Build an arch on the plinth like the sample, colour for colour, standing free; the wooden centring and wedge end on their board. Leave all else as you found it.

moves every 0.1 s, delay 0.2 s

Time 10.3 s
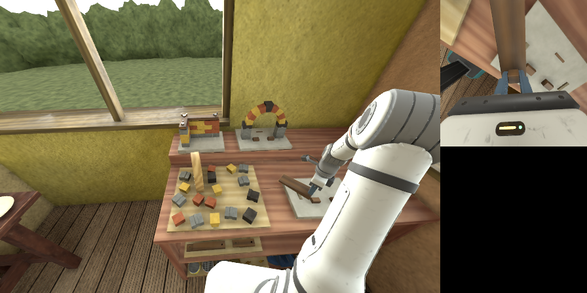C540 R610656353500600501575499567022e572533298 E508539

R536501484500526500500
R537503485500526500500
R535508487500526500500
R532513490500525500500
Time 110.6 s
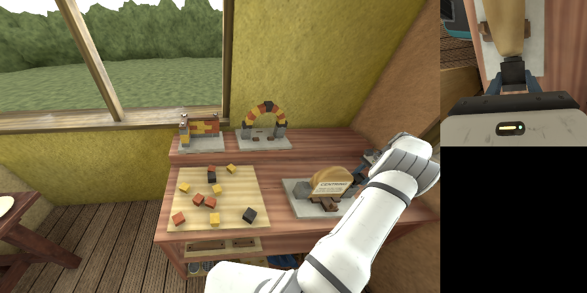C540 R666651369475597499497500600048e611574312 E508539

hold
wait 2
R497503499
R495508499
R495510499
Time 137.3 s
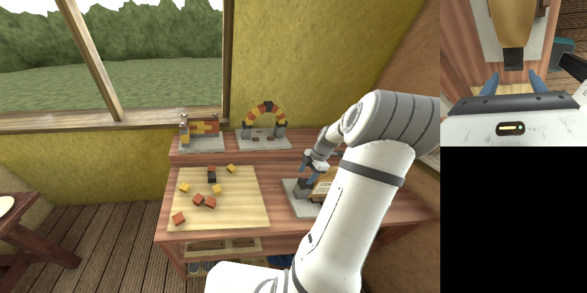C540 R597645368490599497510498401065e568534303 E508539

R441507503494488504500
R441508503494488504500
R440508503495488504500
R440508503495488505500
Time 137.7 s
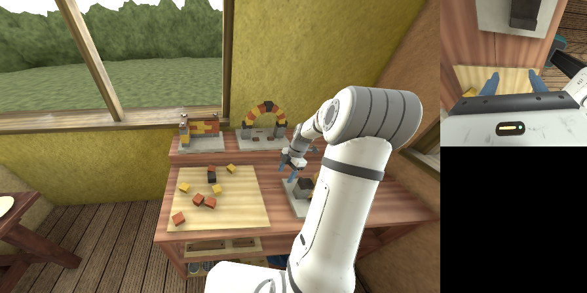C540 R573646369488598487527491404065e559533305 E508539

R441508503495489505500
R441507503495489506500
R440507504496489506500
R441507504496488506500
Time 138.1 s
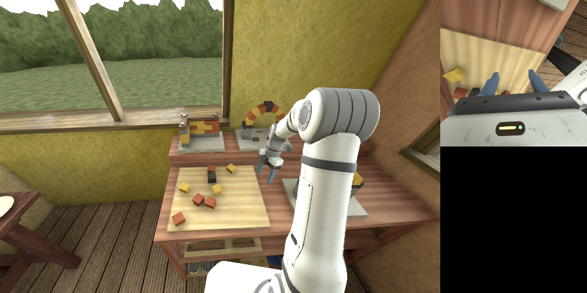C540 R546649370484596476545485412065e548536312 E508539

R441508503496488506500
R441508503495489507500
R441507503495489507500
R441507504496489507500
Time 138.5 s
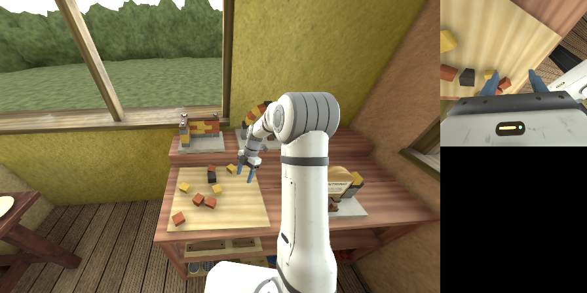C540 R522652371481593467560484421065e538540318 E508539

R440507504496489507500
R441507503496490508500
R441507503496490508500
R441507503496490508500
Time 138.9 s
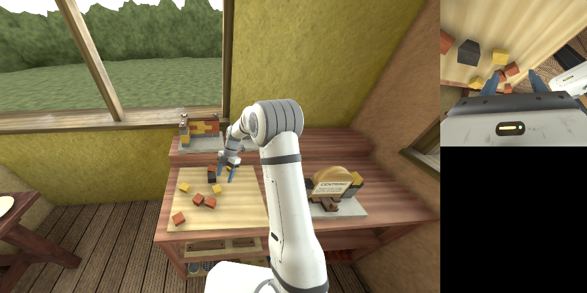C540 R501655373479589460571485431065e530545324 E508539

R441508504496490508500
R441508504496490509500
R441508504497490509500
R442510503497491509500
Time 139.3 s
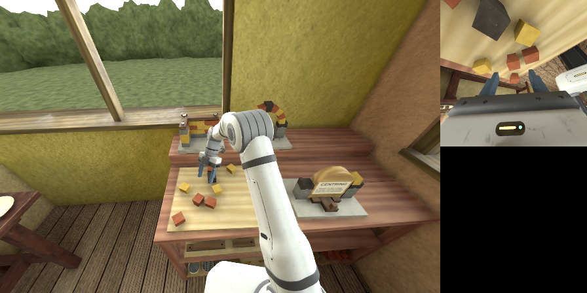C540 R477658374477584451582490443065e518555330 E508539

R448515502497491508500
R458520502497492508500
R474520502498495506500
R488516501499498504500
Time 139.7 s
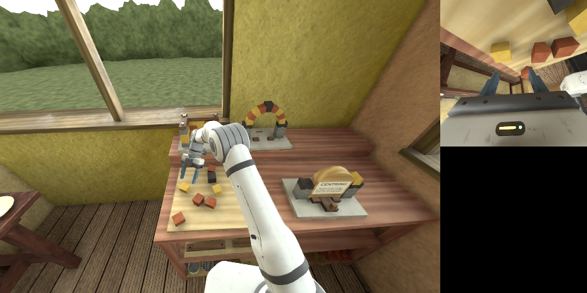C540 R453664375474578443590498457065e504572336 E508539

R497509500
R499504500
hold
hold
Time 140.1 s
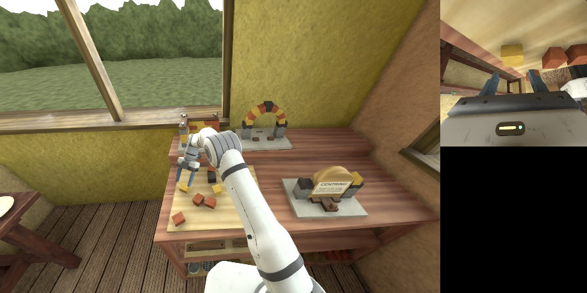C540 R450669375473577442591501458065e502577338 E508539

hold
R500504500499500500500
R500509500
R500518499
R500523499
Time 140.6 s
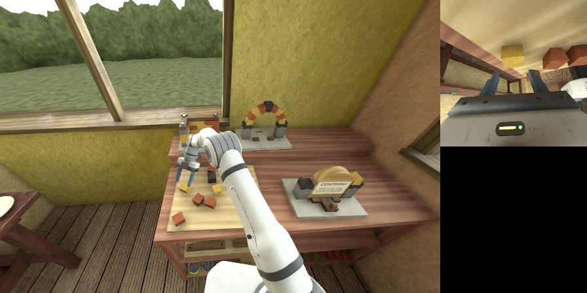C540 R450670375473576441591500458065e501578339 E508539

R500524499
R500521500
R500515500
R500510500500500500478
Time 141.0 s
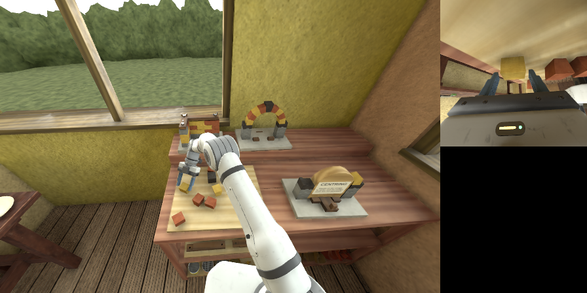C540 R450679375473576441591500458065e500583340 E508539

R500505500
R500503500
hold
hold
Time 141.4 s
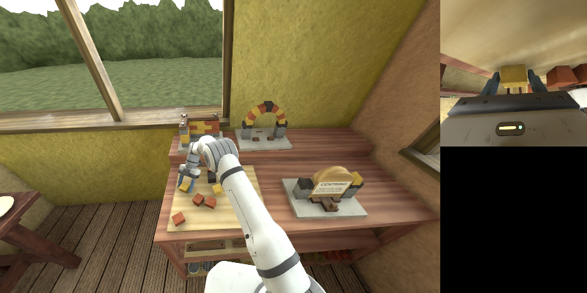C540 R450682375473576441591500458052e500586341 E508539

hold
hold
R500500500500500500492
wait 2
R500494500
R501485500500500499500
R504471500501501498500
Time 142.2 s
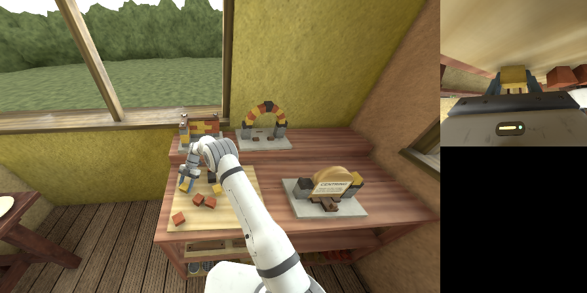C540 R450682375473576441591500458048e500586341 E508539

R510462500501502495500
R526462499502504490500
R542468497503505486500
R554477497505507484500
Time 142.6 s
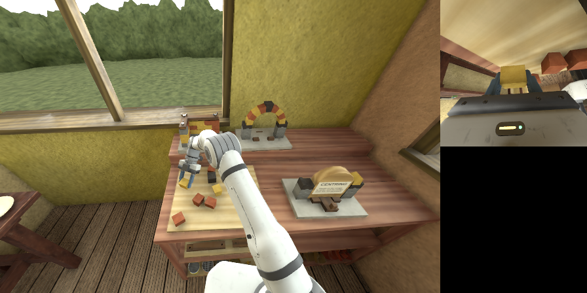C540 R452671375475578442590496456048e502578339 E508539

R559483496505507483500
R561488496505508483500
R561489497506508483500
R562489497507508483500
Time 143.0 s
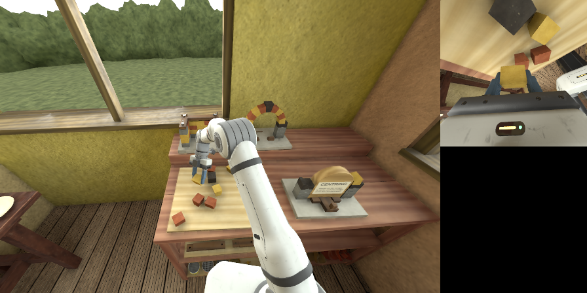C540 R477662374489586451581479446048e512560331 E508539

R561489497507507484500
R561489496507508484500
R561489497507508484500
R562489497508508484500
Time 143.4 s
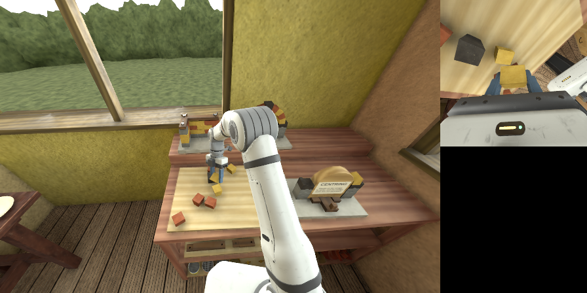C540 R501658372504591460569468434048e521549325 E508539

R562489497508508485500
R562489497509509485500
R561488497510509485500
R561488497510509485500
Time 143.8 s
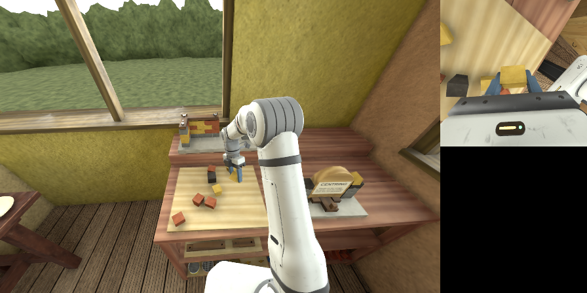C540 R522654371517593468555464425048e527543320 E508539

R561488496510508486500
R561488497510508486500
R561487497511508487500
R561487497512509487500
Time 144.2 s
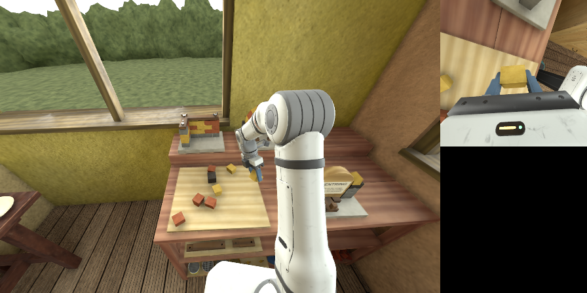C540 R550649370533592479536467413048e537535312 E508539

R562488497512509487500
R561488497512508487500
R561487497512508487500
R561488497513508488500
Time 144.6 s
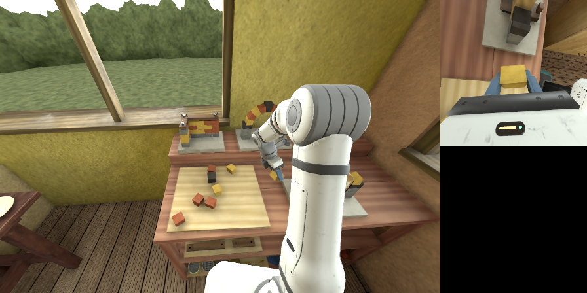C540 R574644369546588489520477405048e544531305 E508539

R561490497513508488500
R556497498513507489500
R549504498511506490500
R534510499508504493500
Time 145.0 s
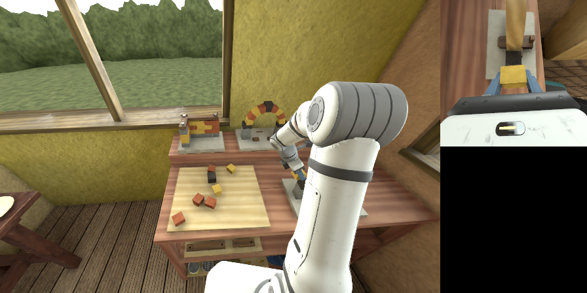C540 R595640368558582497508491401048e549530302 E508539

R519511500504502496500
R507508500
R502503500501500499500
R501501500
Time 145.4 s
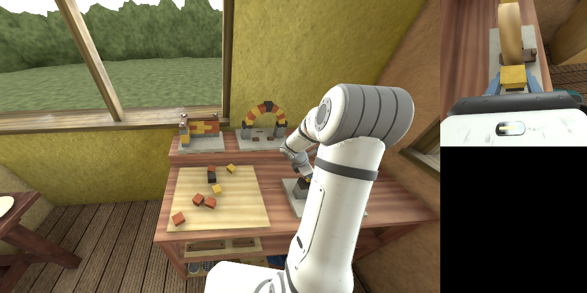C540 R607644367564577502503500400048e554532304 E508539

hold
hold
hold
hold
R501502500
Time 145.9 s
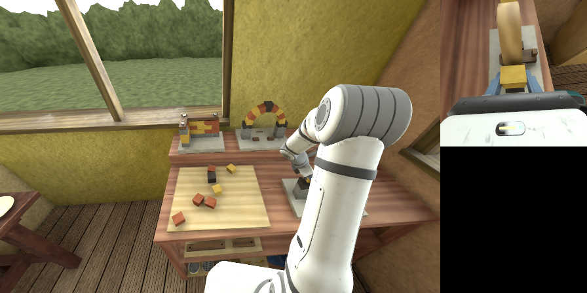C540 R608645367564577502503500400048e554532305 E508539

R503506500
R505509500
R505510500
R503509500
R500507500
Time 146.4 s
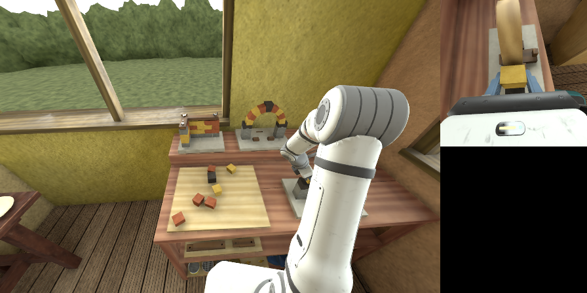C540 R609647367564577502503500400048e556533307 E508539

R499506500
R498504500
R499503500
R499501500
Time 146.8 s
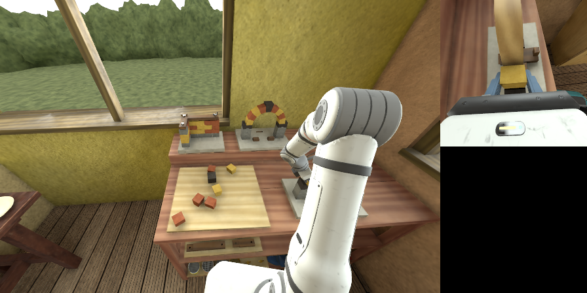C540 R609650368564577502503500400048e556534308 E508539

hold
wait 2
R499500500500500500517
hold
hold
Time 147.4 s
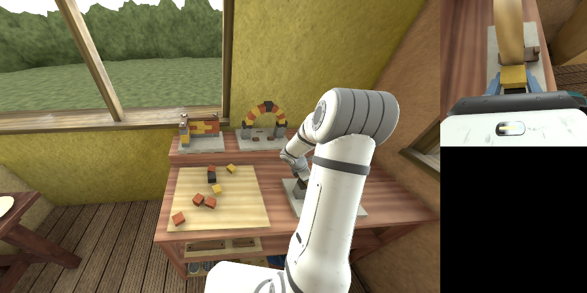C540 R609651368564576502503500400048e556535309 E508539

hold
hold
hold
R498493499
R494486499
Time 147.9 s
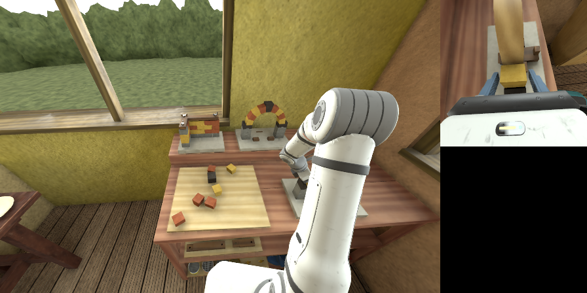C540 R609651368564576502503500400065e556535309 E508539

R486474498500502501500
R477468497500504501500
R463473494501506502500
R450485490501509503500
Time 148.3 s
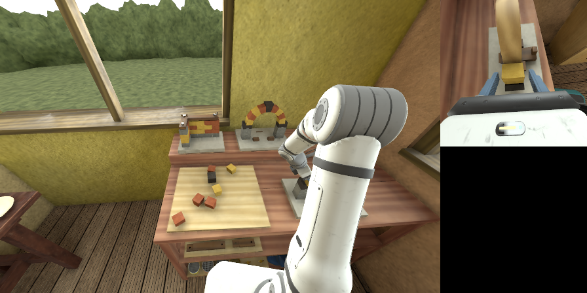C540 R605644367564577501502500400065e554532305 E508539

R443497488501511503500
R441505487500511503500
R441510486500511503500
R441511486500511502500
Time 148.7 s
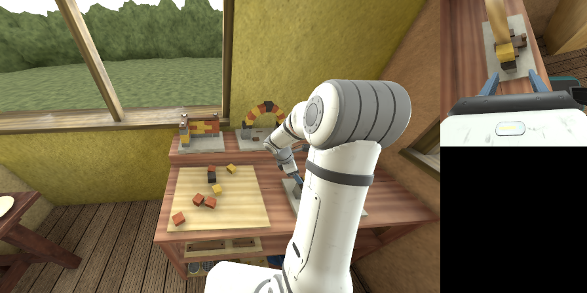C540 R586639363561579495489502401065e546528299 E508539

R441511486500511502500
R441511486500511502500
R441511487500512502500
R442511487499512502500
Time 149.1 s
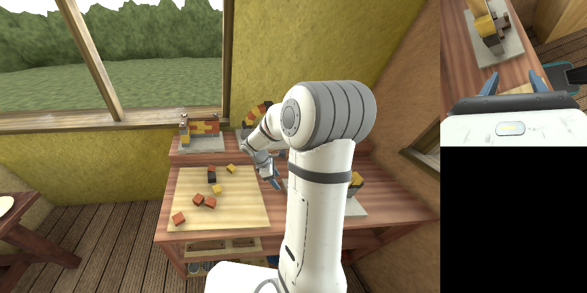C540 R559643357557581486473502404065e535529301 E508539

R441511487499512502500
R441511486499511502500
R441511486500511501500
R441511486499512500500
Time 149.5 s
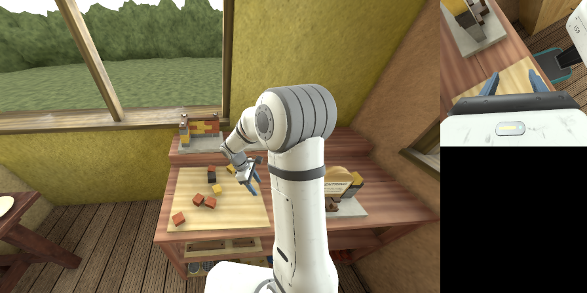C540 R538647352553582478460501408065e528532304 E508539

R441511487499512500500
R441511487499512500500
R441511487499511500500
R441511487499511500500
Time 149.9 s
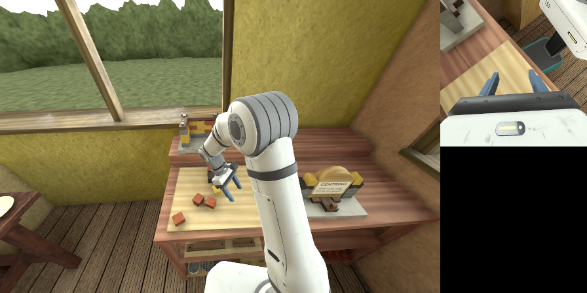C540 R512651346548582468445500417065e514537308 E508539

R441511487499512500500
R441511486498512500500
R441511486498512499500
R441511487498511499500
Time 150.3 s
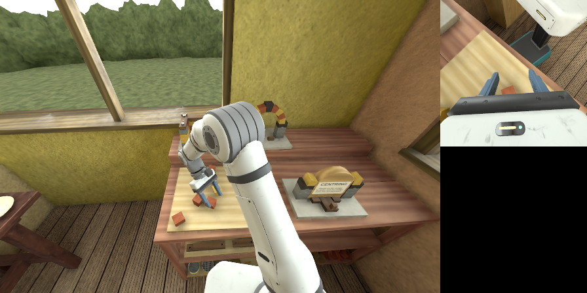C540 R491655341544581461434499425065e505542310 E508539

R441511487498511498500
R443513487498511498500
R448519489498511498500
R457524491499510498500
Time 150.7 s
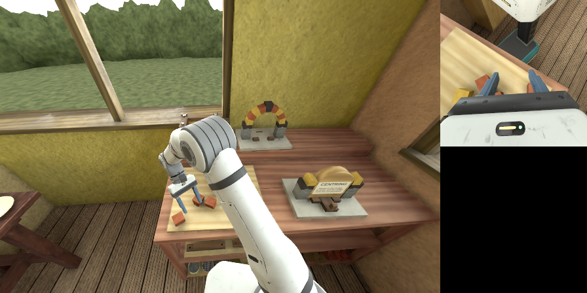C540 R467659336539579452424499435065e493551312 E508539

R473523494499507499500
R488518497
R497510499
R499504500500501500500
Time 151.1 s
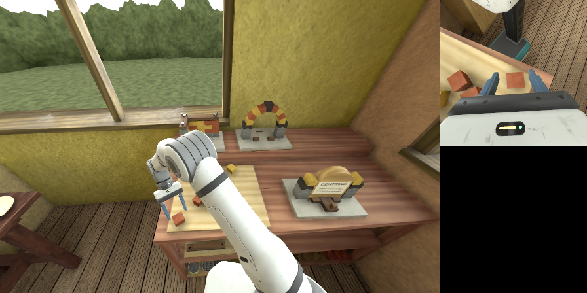C540 R453667332536577447417500444065e483561314 E508539

hold
hold
hold
hold
R501505500
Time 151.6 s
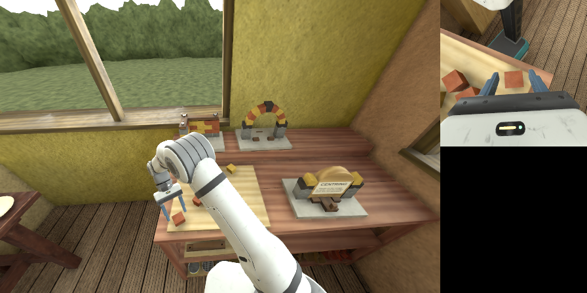C540 R452669332535577446416500445065e482563315 E508539

R502510501
R502518501
R501523501500499500500
R500523500
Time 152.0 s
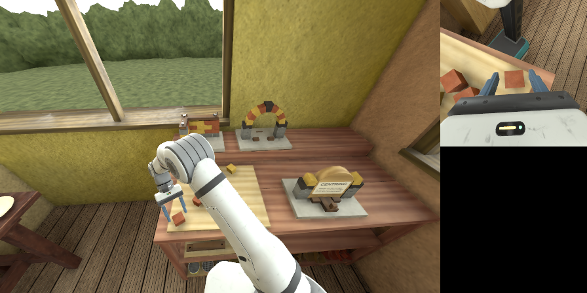C540 R452671332535577446416500445065e482564316 E508539

R500520499
R500514500
R500510500500500500478
R500505500
